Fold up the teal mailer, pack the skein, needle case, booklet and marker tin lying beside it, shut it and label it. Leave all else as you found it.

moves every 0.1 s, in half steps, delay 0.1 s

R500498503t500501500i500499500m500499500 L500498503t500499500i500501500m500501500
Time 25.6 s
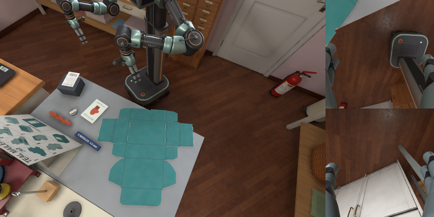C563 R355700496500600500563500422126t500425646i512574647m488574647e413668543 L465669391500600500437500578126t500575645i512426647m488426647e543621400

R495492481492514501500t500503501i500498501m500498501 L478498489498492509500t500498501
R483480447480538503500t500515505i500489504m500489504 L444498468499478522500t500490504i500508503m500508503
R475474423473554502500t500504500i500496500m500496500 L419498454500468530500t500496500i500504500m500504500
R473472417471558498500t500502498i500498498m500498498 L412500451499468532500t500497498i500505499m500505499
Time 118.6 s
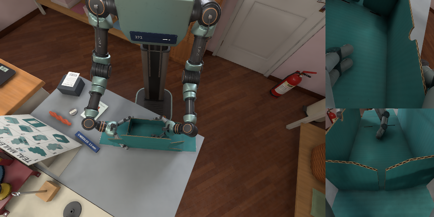C563 R468715315592539495494500400126t500408634i512595633m488591636e424669393 L503716324421557523502466594082t500550645i512452647m488449645e553670389

Rt500505502i500495503m500495502
Rt500512505i500490506m500488505
Rt500521508i500484509m500481508
Rm500481508
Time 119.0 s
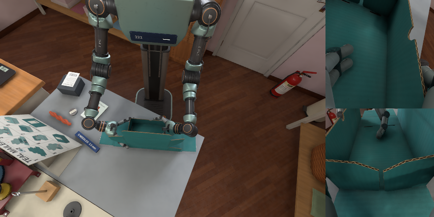C563 R467715315592539495494500400126t500414639i512590636m488588638e424669393 L503716324421557523502466594082t500550645i512452647m488449645e553670389

Rt500521509i500485507m500479509
Rt500521508
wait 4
L513494530
L525452534m500494502
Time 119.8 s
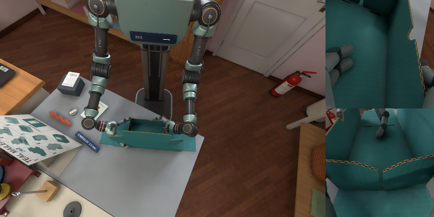C563 R467715315592539494494500400126t500415639i512588637m488587638e424669393 L503716325421557523502465594082t500550645i512452647m488448645e553670389

L537422518511500498500m500500501
L547416498498500499500t500497500i500503499m500506500
R500500503 L561448486490502497500t500500501i500500499m500501500
L572480474481504495500t500493500i500505500m500505501
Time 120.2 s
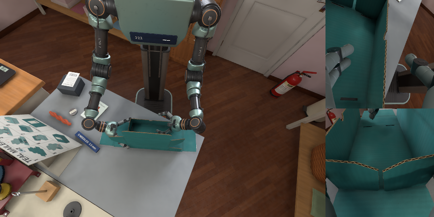C563 R468715314592539494494500400126t500415639i512588637m488587638e424670394 L512702327423558525501462593081t500548645i512454646m488447646e558672393

L580494468476504495500t500499500m500504500
L579498465474502495500t500495500i500505500m500512500
L577504461474502495500t500495500i500505500m500511500
L579512455472502494500t500499500i500503500m500502500
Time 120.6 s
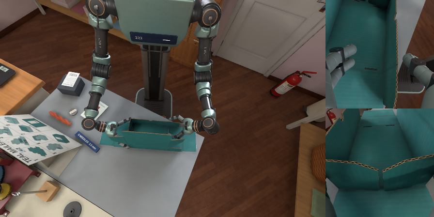C563 R468715314592539494494500400126t500415639i512588637m488587638e424669394 L529701319425565515502479598071t500544646i512458646m488454647e570670390

L581524446472504494500t500487499i500514499m500509500
L582534439470504493500t500496500i500504500m500505500
L582540434469502494500t500497500
L577538435470502493500m500502500
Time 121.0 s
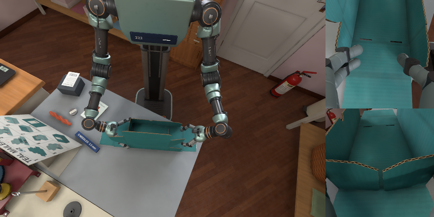C563 R468715314592539494494500400126t500415639i512588637m488587638e424669394 L546707307428570503504500600055t500536645i512466646m488462647e580665385

L546534437479502494500m500502500
Rt500520508i500487506m500478509 L510530437488500496500
L469526459
L444524485
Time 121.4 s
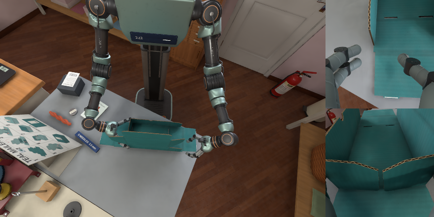C563 R468715314592539494494500400126t500415639i512588637m488587638e424669394 L553714293430571495505512599056t500537645i512464646m488463647e581658374

L433524502
L434520508
L458512513
L484504518498502499500
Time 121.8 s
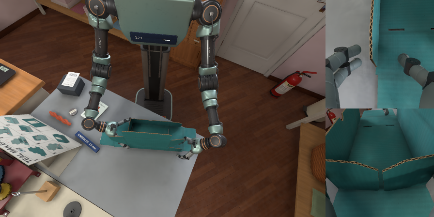C563 R468715314592539494494500400126t500415639i512588637m488586639e424669394 L540719293430572495505512599056t500537645i512464646m488464647e573660373

L505494534490510500500
L511490551480520500500
L508488556467528497500t500496500i500503500m500503500
L498488552460534497500t500490498i500508499m500508499
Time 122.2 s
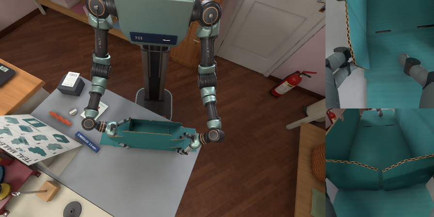C563 R468715314592539495494500400126t500415638i512587637m488586639e424669394 L541718300431572494515522596057t500537645i512463647m488464647e574664381

L486488545456536495500t500481495i500516497m500515497
Ri500489505 L472490537458536493500t500481494i500518496m500515496
L453494525457536490500t500480494i500520496m500517496
L440498512457534490500t500487497i500515497m500512498
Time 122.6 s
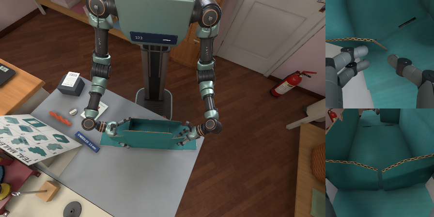C563 R468715315592539496495500400126t500414638i512587637m488586639e424669393 L537716309432572489540549578022t500517640i512477644m488479644e575670394

L432500496458534493500t500488497i500514498m500513498
L431502485458536493500t500494500i500507500m500508499
L434506475458538493500t500496501i500503502m500506500
L449504468459534494500t500515508i500486507m500490505
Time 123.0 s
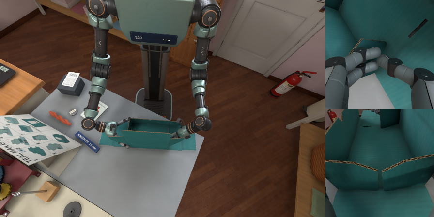C563 R467715314592539495495499400126t500414638i512587637m488586639e423669393 L524716307432572484559566546000t500504638i512493641m488493641e566673397

L473502477474522498500i500487505m500486506
L490500493490508500500i500491503m500485505
Lm500489503
hold
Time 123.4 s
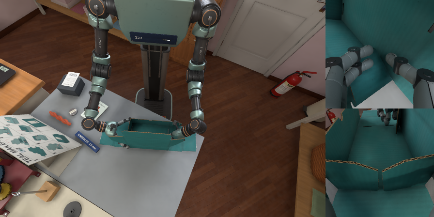C563 R468715314592539494494500400126t500414638i512587637m488586639e424669394 L518717303431570481565571527020t500518645i512482647m488481647e560672394

L502498501
hold
L502498504m500499500
L504498505
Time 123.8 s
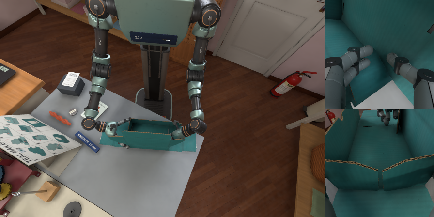C563 R468715314592539494494500400126t500414638i512587637m488586639e424669394 L518717303431570481565571527023t500519646i512482647m488477648e560672394

L504498505m500501499
Lm500502499
L500498503m500502499
Rt500522509i500490505m500480508 Lm500502500
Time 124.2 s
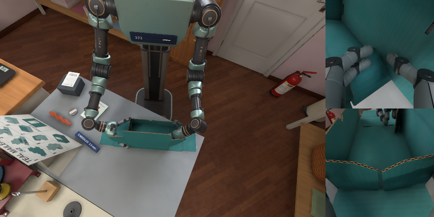C563 R468715314592539494494500400126t500414638i512587637m488586639e424669394 L519717304431570481565571527022t500519646i512482647m488479647e560672394

Lm500502500
L505498506504496501500t500496500i500504500m500505500
L524498521520484503500m500506500
L548498536538470503500t500495498i500504498m500504498
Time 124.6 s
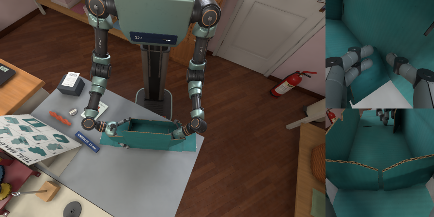C563 R468715314592539494494500400126t500414638i512587637m488586639e424669394 L520717305431570482564570531018t500517646i512483647m488482647e561673395

L565496537547462508500t500486494i500511496m500511496
L578494529547462508500t500486494i500511496m500510496
L581494519536474505500t500483492i500514495m500513495
L579494518522488501500t500506505i500497503m500498503
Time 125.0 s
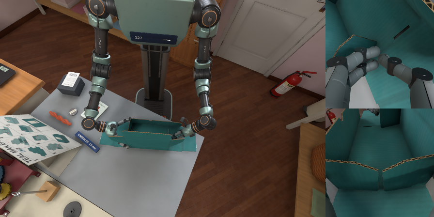C563 R468715314592539494494500400126t500414638i512587637m488586639e424669394 L534716311432572487548557566000t500504640i512494643m488493643e571673399

L570492523495514494500t500508505i500495503m500495503
L563492533472538487500t500506503i500497502m500496502
L553492543461548483500t500503501i500498501m500499501
L543494553461550483500m500499501
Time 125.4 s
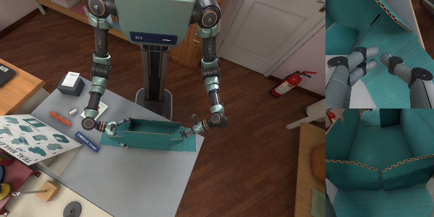C563 R468715314592539494494500400126t500414638i512587637m488586639e424669394 L549715317435576491561558554002t500510644i512491646m488490646e584670401

L526496572462550481500t500498500i500502500m500501500
L507498586462548481500t500498501i500503500m500503500
L493502585465544483500t500497501i500504500m500505500
L480508570470540487500t500497500i500504500
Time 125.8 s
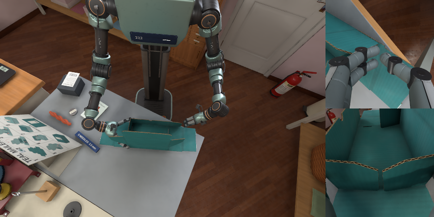C563 R468715314592539494494500400126t500415638i512587637m488586639e424669394 L553715332443581490581558511000t500509645i512492646m488491646e592668415

L457522543477530490500t500498500i500501500m500501500
L442528514485520494500t500489494i500508496m500508496
L456520479494510495500t500479488i500516492m500516492
L479508449t500474482i500521488m500521488
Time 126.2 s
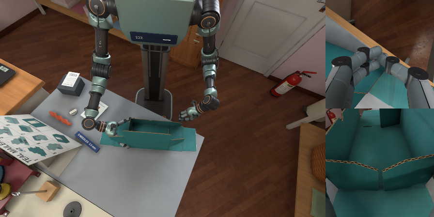C563 R468715314592539494494500400126t500415638i512587637m488586639e424669393 L545719339446583489584553487000t500504644i512496645m488496645e586671425

L493502427506500499500t500482489i500515492m500515492
L487498418510500500500t500489494i500509496m500508496
Ri500490505m500478509 L466496422510500500500t500496498i500504499m500503499
L446496436513500500500t500502501i500499501m500498501
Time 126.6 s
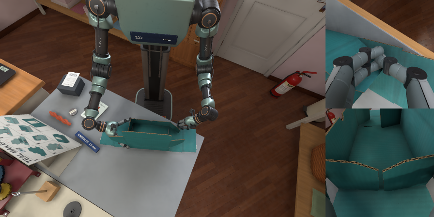C563 R468715314592539494493500400126t500415639i512588637m488587638e424669394 L542720324446584493584553488000t500501643i512498645m488497645e576674410

L429496458516500502500t500503501i500498501m500497501
L416496479518502506500
L413498502520508510500
L419500517522512511500i500497501
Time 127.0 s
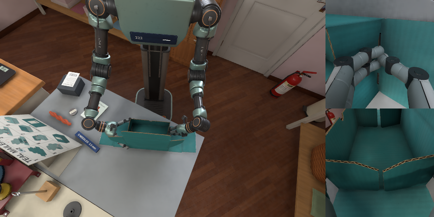C563 R467715314592539494493500400126t500415639i512588637m488587638e423669394 L526720316444583504582556493000t500505644i512498646m488495645e562672395

L455500516512508507500
L486498509t500501500
L502498504500500500500m500501500
L510498500498498499500
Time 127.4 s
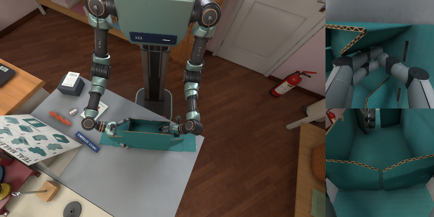C563 R467715314592539494494500400126t500415639i512588637m488587638e424669394 L518720319441580513580560494000t500505644i512496646m488495646e555671391

L544498488488492493500
L578496484478488489500
L594488491477488490500t500499500i500499500
L590476501482488501500
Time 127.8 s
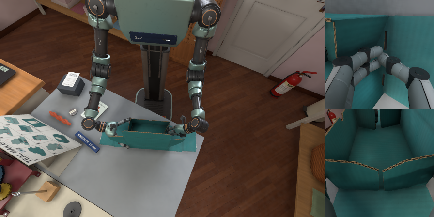C563 R468715314592539495494500400126t500415639i512588637m488587638e424669394 L529719316445583501583555493000t500506644i512496646m488495646e561672394

L568452504488478519500m500501500
L537428501496470532500
L506414485497470533500i500501500
L484412468497474530500
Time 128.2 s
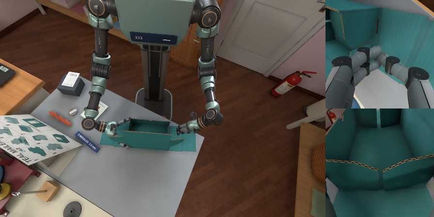C563 R468715314592539495494500400126t500415639i512588637m488587638e424669393 L541708315435575486575566502000t500505644i512495646m488495646e579672402

L471412458497478528500t500499500
L470420460497480523500
L483454477499488514500
hold
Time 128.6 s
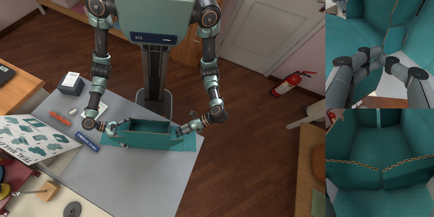C563 R468715314592539494494500400126t500415639i512588637m488587638e424669394 L535690307426562473561578512000t500505644i512496646m488495646e582670401

Rt500520508i500489506m500476509 L499498502t500499500
hold
L500500497
L497504478i500501499
L497506458495496496500
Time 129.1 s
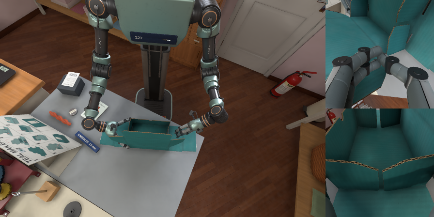C563 R468715314592539494494500400126t500415639i512588637m488586639e424669394 L535690306425561473560579512000t500505644i512496646m488495646e582670400

L503504450485492486500
L509500452474486478500t500499500
L505496451468482476500
L495496451467482477500
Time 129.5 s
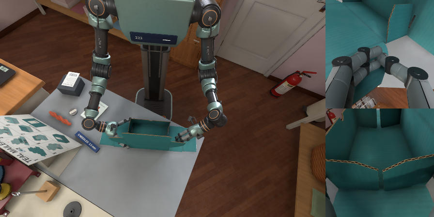C563 R468715314592539494494500400126t500415639i512588637m488586639e424669394 L536691296432564463566575508000t500504645i512496646m488495646e577670396

L481496453469482479500
L473496459473482482500i500502500
L478496476
L496498499498498499500t500498499
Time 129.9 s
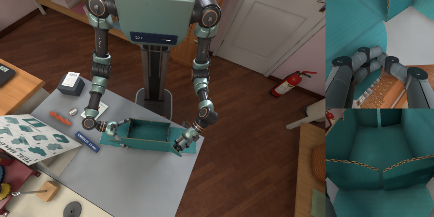C563 R468715314592539493492500400126t500415639i512589637m488587638e424670394 L533691285448562441576565502000t500505645i512496646m488496646e566673397

L518500529517510511500
L537500553530518520500m500501500
L550500560525518519500
L557502554519514512500
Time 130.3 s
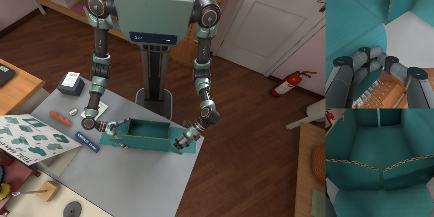C563 R468715314592539493493500400126t500415639i512589637m488587638e424670394 L535691290442564450572569504000t500504645i512496646m488496646e573672397

Rt500519508i500487506m500475510 L571512539518520506500t500501500i500499500m500499500
L581522526520530503500t500504501i500496500m500496500
L582532524522532501500t500511501i500490500m500491500
L573540530520530500500t500506500i500495500m500495500
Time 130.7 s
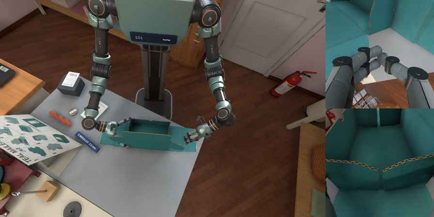C563 R468715314592539494494500400126t500415639i512588637m488586638e424669394 L550694299432566469569573504000t500506645i512495646m488494646e589666396

L567544538517530501500t500510500i500490500m500490500
Ri500490505 L563548540517530501500t500504500i500495500m500495500
L553550536516524499500t500508500i500492500m500492500
L541550526511518498500
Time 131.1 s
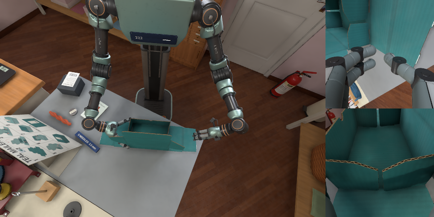C563 R468715314592539494494500400126t500414638i512587637m488586639e424669394 L565703307427568494568573498014t500516645i512485646m488485646e594660389

L521550516506510499500
L504544505
L499526502
hold
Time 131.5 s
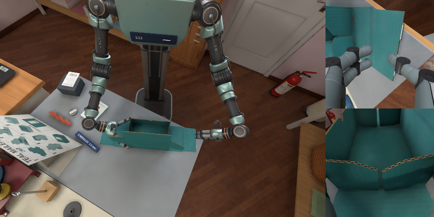C563 R468715314592539494494500400126t500414638i512587637m488586639e424670394 L570714310426568504568574496024t500521645i512480646m488480646e593658383

hold
hold
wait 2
L498498503
hold
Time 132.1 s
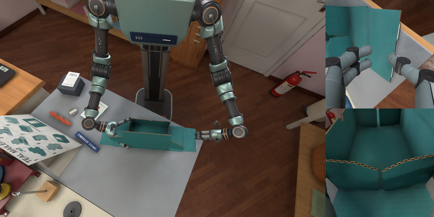C563 R468715314592539494494500400126t500414638i512587637m488586639e424669394 L570715310427568504568573496024t500521645i512480646m488480646e592658383

hold
L497500500
L497512500
L496524499
L490520500
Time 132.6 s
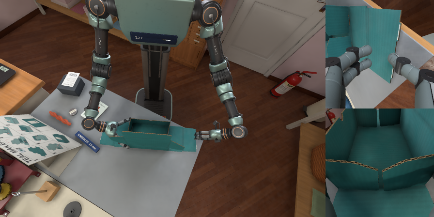C563 R468715314592539494494500400126t500414638i512587637m488586639e424669394 L570716310427568504568573496024t500521645i512480646m488480646e592659383

L483508499
L479500501
L479498504
L482496504
